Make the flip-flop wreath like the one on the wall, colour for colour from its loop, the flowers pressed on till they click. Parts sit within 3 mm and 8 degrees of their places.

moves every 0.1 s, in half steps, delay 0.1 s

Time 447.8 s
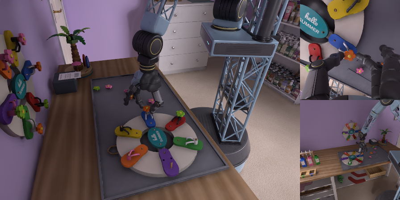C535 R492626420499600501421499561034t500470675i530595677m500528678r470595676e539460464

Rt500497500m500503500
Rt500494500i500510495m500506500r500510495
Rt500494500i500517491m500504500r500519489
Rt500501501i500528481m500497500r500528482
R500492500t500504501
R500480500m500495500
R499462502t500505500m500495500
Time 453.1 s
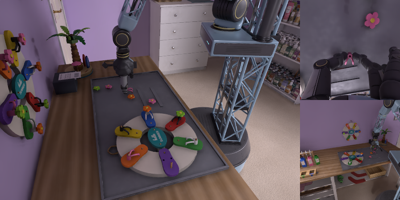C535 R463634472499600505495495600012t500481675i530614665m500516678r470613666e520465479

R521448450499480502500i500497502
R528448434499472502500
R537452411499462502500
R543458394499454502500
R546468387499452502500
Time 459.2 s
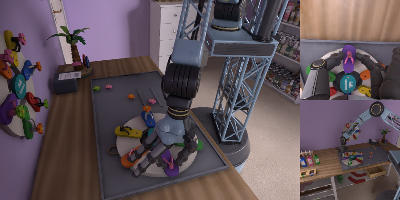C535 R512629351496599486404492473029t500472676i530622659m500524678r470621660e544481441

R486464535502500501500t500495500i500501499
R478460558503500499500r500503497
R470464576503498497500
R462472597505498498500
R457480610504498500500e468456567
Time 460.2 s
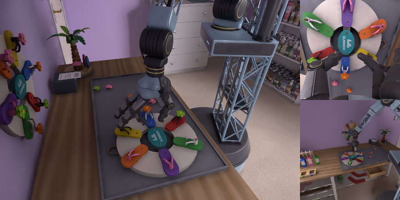C535 R496617393497600491405495470045t500465676i530624657m500533678r470625657e534461467

R456500618505498498500
R455500616505498498500
R455500616506498500500
R457504616506498500500
R458508614505498498500
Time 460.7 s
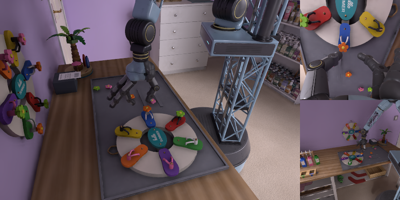C535 R484617424499600495406497467045t500465676i530624657m500533678r470625657e527455484

R456514614505498498500
R458522608505498498500
R465528589504498500500
R472532573
R481534548
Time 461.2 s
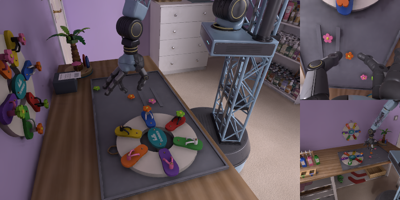C535 R473622453500600498406499465045t500465676i530624657m500533678r470625657e519456498

R490532531503500499500
R495520513
R499508504
R500502500
hold
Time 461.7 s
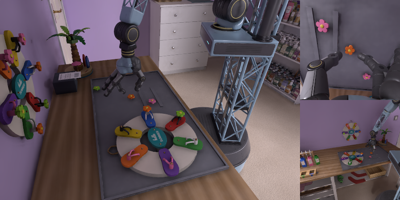C535 R471628460500600500406500465045t500465676i530624657m500533678r470625657e515459500

hold
hold
hold
R501514498500498500500
R501526496
R501534496
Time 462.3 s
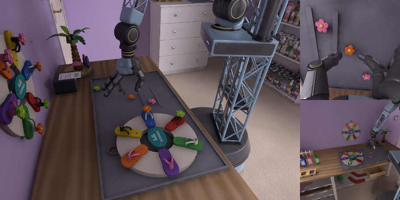C535 R471630460500600500407500464045t500465676i530624657m500533678r470625657e514460499

R500530500
R499524502
R500516500
hold
R500502500
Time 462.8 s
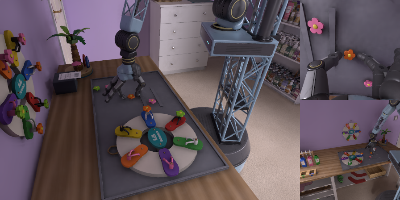C535 R471637460500600500407500464045t500465676i530624657m500533678r470625657e511465496

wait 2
Rt500502500m500498500
Rt500506500m500494500
Rt500509500m500491500
Rt500511500m500489500
Rm500493500
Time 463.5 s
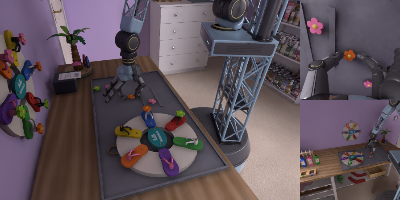C535 R471637460500600500407500464036t500469676i530624657m500528678r470625657e511465496

Rt500504498i500498502m500494497r500498502
Rt500508497i500496504m500487495r500493506
Rt500511496i500493506m500482493r500493506
Rt500511496i500492506r500492506
Rt500512496i500492506m500482494r500492506
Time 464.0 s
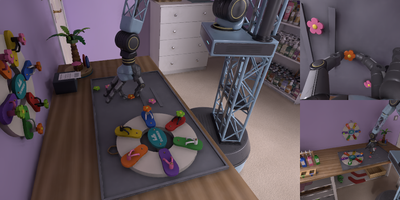C535 R471637460500600500407500464031t500471676i530621660m500525678r470620661e511465496

R500498500t500512496i500492506r500492506
R503492499i500492505r500492505
R503482497i500492505r500492505
R511468489501504503500i500492505r500492505
R519456478502508501500i500492505r500492505
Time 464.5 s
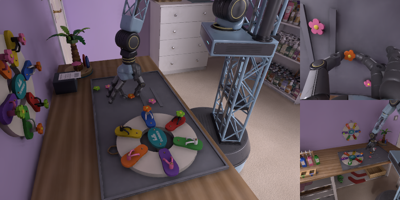C535 R471635459500600500407500464030t500472676i530608669m500525678r470608669e512464496

R536450458500514500500i500492505r500492504e541466488
R547450441500520500500i500492504
R562456423500528500500r500496502
R572462410500532500500i500496502r500496502
R577472406500534500500
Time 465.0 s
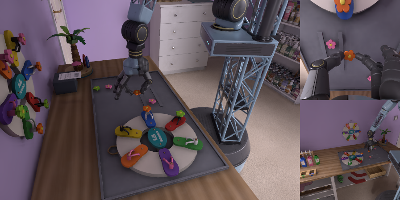C535 R481623447499600500402499479030t500472676i530597675m500525678r470598675e524455490

R580480405501534498500
R582490401501534498500
R580496400498534499500
R579498402498534499500
R579498402500534500500
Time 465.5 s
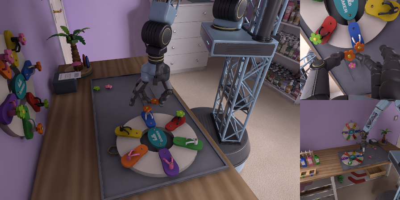C535 R503619421500600500401500512030t500472676i530595676m500525678r470595677e541453472

R579500402500534500500
R580502400497532501500
R577502406497532501500
R576500409500532500500
R566502418500528500500
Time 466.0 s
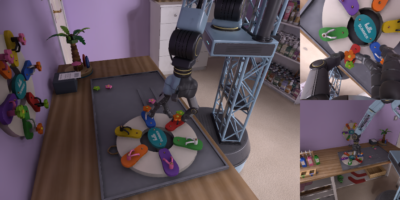C535 R524619394500600500409500542030t500472676i530595676m500525678r470595677e559456454

R554508433498524499500
R539510451498518499500
R528512468500512500500
R515510482
R505506493
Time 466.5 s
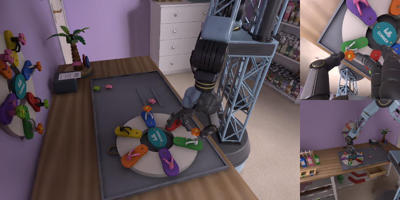C535 R537621378500600501420499560030t500472676i530595676m500525678r470595677e570462444

R500502500498500499500
hold
hold
hold
hold
R499504497501500503500
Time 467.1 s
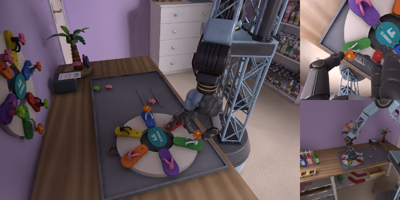C535 R538622377500600500420500560030t500472676i530595676m500525678r470595677e570463443

R498508495
R500512496
R499514502
R501516503
R500518500
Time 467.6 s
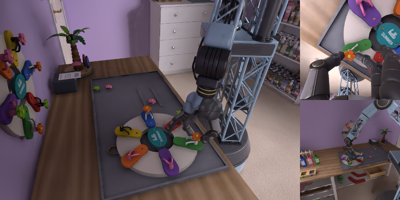C535 R537625377499600501420499560030t500472676i530595676m500525678r470595677e570465441

R500514500
R499512502
hold
hold
R502510501
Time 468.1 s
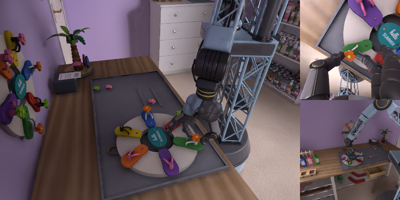C535 R537626376499600500420499560030t500473675i530595676m500526677r470595677e570466440

hold
R500510500502500501500t500508498m500486496
R499506502t500503499m500495499
R499502502t500499500m500499500
R499500502m500499500
Rt500499500m500501500
Rt500499500
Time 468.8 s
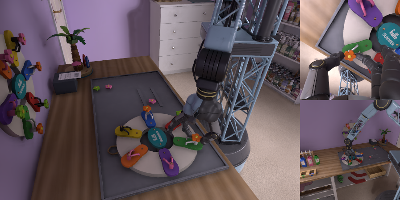C535 R537626376498600501420498560033t500471675i530595676m500527678r470595677e570466440

Rt500497500m500503500
Rt500495500m500504500
hold
R500496500i500513493r500514493
R500490500i500517491r500517491
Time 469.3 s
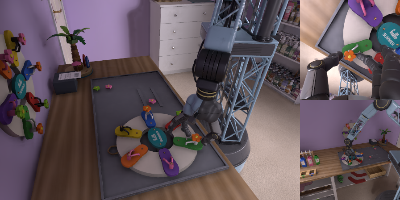C535 R537626377499600501420498560042t500467675i530595676m500532678r470595676e570466440

R499482502i500517490r500517490
R498470506i500514490r500513491
R494460515500504500500i500511492r500511491
R480464540500510500500i500510492r500510491
R466478566500516500500i500507494r500507494e478466541
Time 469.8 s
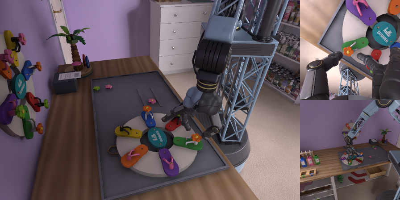C535 R536619379498600501421498562043t500466675i530619662m500532678r470618662e571462444

R453490587498522499500r500505496e470468544
R448494600499526497500
R447498604501526498500
R445498603500526500500
R445500603500526500500
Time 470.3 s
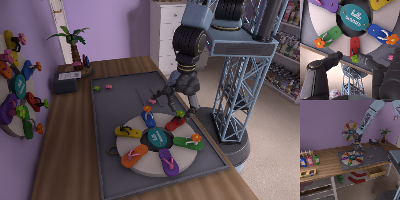C535 R523617403499600500437499577043t500466675i530624657m500532678r470625657e565453455

R445500603500526500500
R447506604503526499500
R447508602503526499500
R448514600500526500500
R450522596500524500500
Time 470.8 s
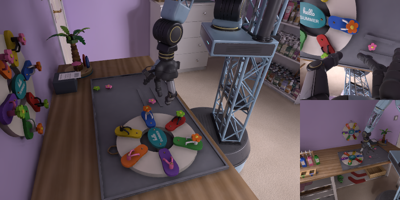C535 R509618431500600500457500590043t500466675i530624657m500532678r470625657e555449466

R457528582500520500500
R466532564502516501500
R477532543502512501500
R486528525
R494520510500502500500
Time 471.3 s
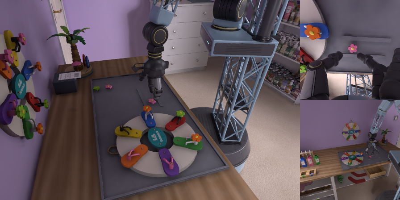C535 R500626448500600500472500596043t500466675i530624657m500532678r470625657e544451472

R499510504
hold
hold
hold
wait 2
R497514503
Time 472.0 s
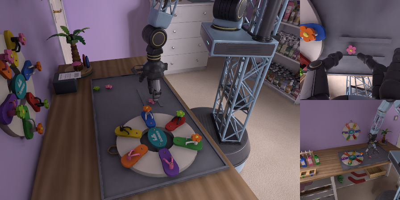C535 R499628449500600500472500596043t500466675i530624657m500532678r470625657e541453471

R492528503499502502500
R493534502
R498530499
R502524501
R499518502
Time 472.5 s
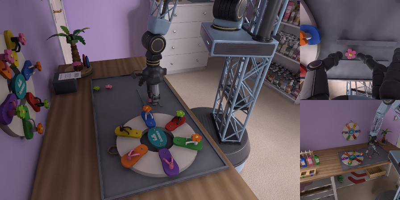C535 R498635449499600500473500596043t500466675i530624657m500532678r470625657e537458469

hold
hold
hold
R502500501t500502500m500497500
Rt500506500m500493500
Rt500509500m500490500
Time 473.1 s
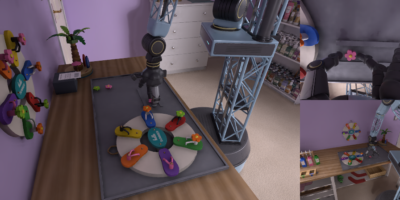C535 R498637450499600500473500596041t500466675i530624657m500531678r470625657e535459468

Rt500511500m500489500
Rt500501501m500499500
Rt500502499i500498502m500493497r500498502
Rt500507497i500493506m500486494r500493506
Rt500510496m500482493
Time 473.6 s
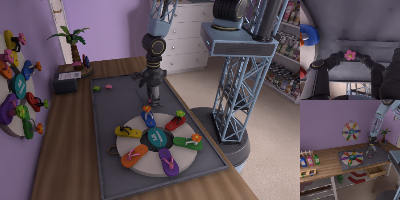C535 R498637450499600500473500596032t500470676i530624658m500526678r470624658e535459468

Rt500511496i500492506r500492506
Rt500512497i500492506m500483495r500492506
R500496500t500512497i500492506r500492506
R500488500i500492505r500492505
R497476497i500492505m500482494r500492505
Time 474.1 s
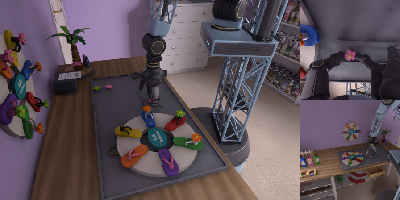C535 R498636449499600500473500596030t500472676i530611668m500525678r470612667e536459469

R494462489i500492505r500492505
R486450475i500492505r500492505
R479444460e528478505
R467444442e525486497
R458448426
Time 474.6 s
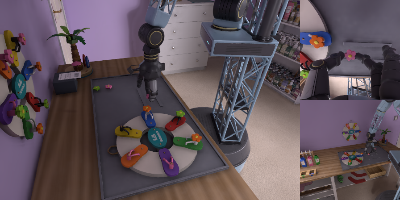C535 R494624443499600500473500596030t500472676i530600674m500525678r470600674e542453470

R453456411501498498500
R451466406
R446476406
R448482402
R447492404
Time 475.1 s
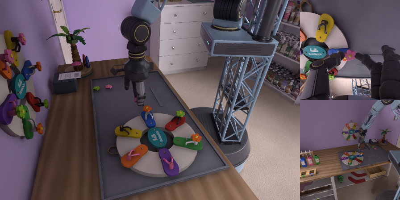C535 R481615419500600501473499596030t500472676i530600675m500525678r470600675e544457463

R448502407
R454512415
R461520429
R470526450
R480528469
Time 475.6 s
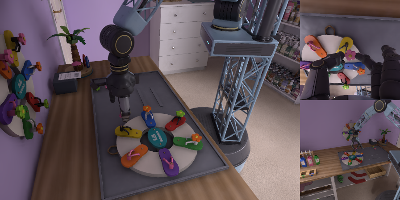C535 R469617396501600501472499596030t500472676i530600675m500525678r470600675e539472451

R489524483
R496514494
R500504500
hold
hold
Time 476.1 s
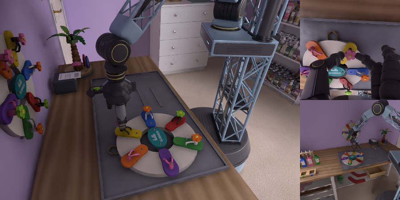C535 R467621393500600500472500596030t500472676i530600675m500525678r470600675e537478448

hold
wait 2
R501504503497498501500
R501510503496496500500
R501512503
R500514500
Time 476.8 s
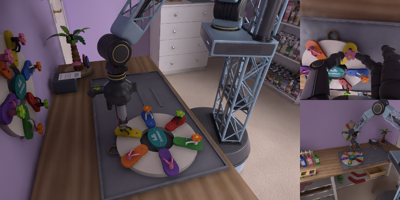C535 R467623393500600498471501596030t500472676i530600675m500525678r470600675e536477449

R500516500
R500518500
R500514500
R500512500
R500512500
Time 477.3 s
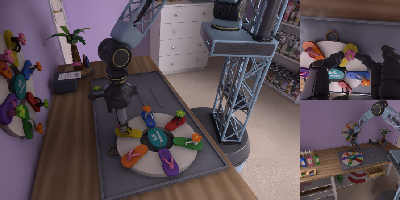C535 R467626393500600498471502596030t500472676i530600675m500525678r470600675e535479448

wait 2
R500506500t500506498m500491498
R500502500t500499500m500499500
R500502500m500501500
Rt500499500
R500500500t500499500
Rt500499500m500501500
Rt500495500i500502499m500504500r500502499
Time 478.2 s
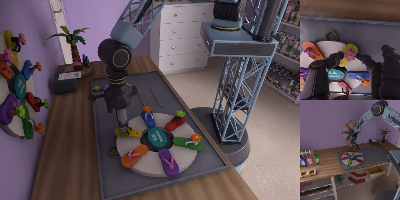C535 R467626393500600498471502596034t500470676i530600675m500527678r470600675e535480448

Rt500495500i500513492m500506500r500513492
Ri500518488m500504500r500518488
Ri500518487r500518488
R502490501i500512490r500512491
R501480503i500508493r500508493
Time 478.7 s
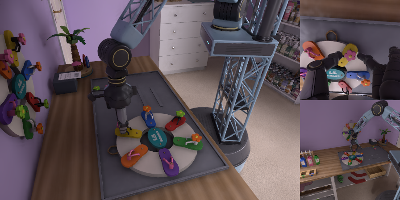C535 R467626393500600498471502596044t500465676i530618663m500532678r470619662e535479448

R498468512500498500500i500505496
R492464525r500503497
R481474555500494500500r500505496
R472486583500490500500
R464496608500488500500r500504497
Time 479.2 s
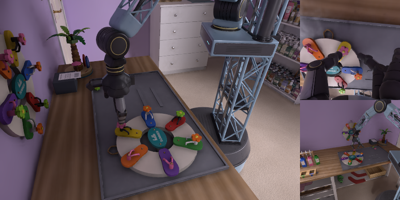C535 R465619401500600498467501595044t500465676i530624657m500532678r470623659e535473453

R459498621502488501500r500501499
R459500628503488499500i500500499
R460500626501488498500
R460500626500486500500i500501499
R458500625502486501500r500502498
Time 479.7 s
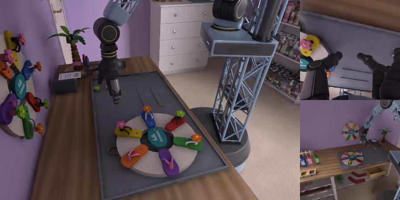C535 R454619434500600498457501590044t500465676i530624657m500532678r470623659e526466469

R458502625502488501500
R458504623502488501500
R461510622502488501500
R463518617501488498500r500503497
R467526601501490498500
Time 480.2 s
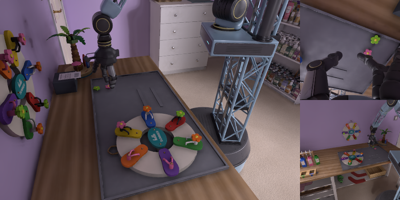C535 R443620467500600499446500584044t500465676i530625657m500532678r470623659e517463488

R473528582502492501500
R483530554502494501500
R490530532500496500500
R493522517
R498510506
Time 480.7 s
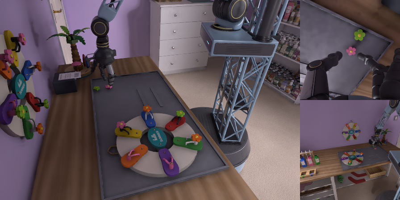C535 R438628483500600499441501580044t500465676i530625657m500532678r470622659e508467498

hold
hold
hold
hold
hold
R502512501502500501500
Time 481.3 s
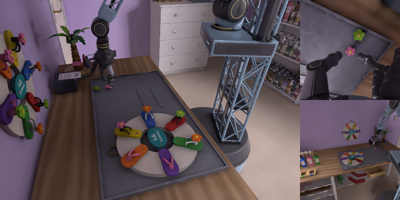C535 R437629484500600499441501580044t500465676i530625657m500532678r470622659e507468499

R503524503502502501500
R501532503
R500530500
R500524500
R502518501
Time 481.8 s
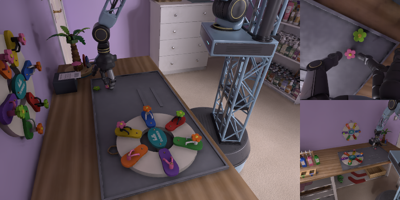C535 R438635484500600500441500581044t500465676i530625657m500532678r470622659e505472497

hold
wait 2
R500500500
Rt500501500m500499500r500502498
Rt500505500m500495500
Rt500508500m500492500
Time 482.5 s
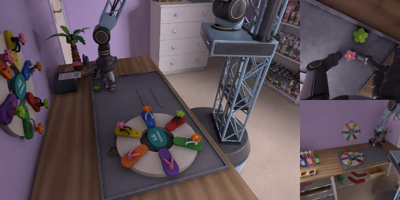C535 R438637484500600500441500581044t500465676i530625657m500532678r470622660e504473497

Rt500511500m500489500r500503497
Rt500512500m500489500
Rt500502499i500498502m500495498r500503498
Rt500505497i500493506m500488495r500499501
Rt500509495i500493506m500482492r500495504
